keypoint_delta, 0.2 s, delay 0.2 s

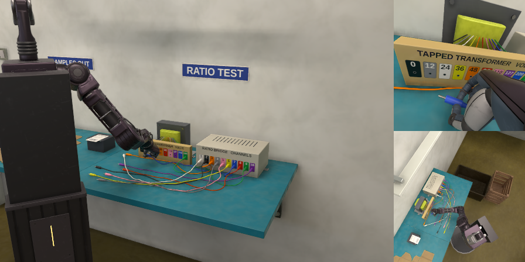R -253 687 1744, -33 89 31, 77 5 64, 2, tips 15 27 90, 16 47 91, 5 37 54, -8 36 48, -18 35 43. Base. Camera 724, 0 30 95, 100 0 0

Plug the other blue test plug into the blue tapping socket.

R521497459532501531530499516t500504498i501496499m500500499r500500500l501499501
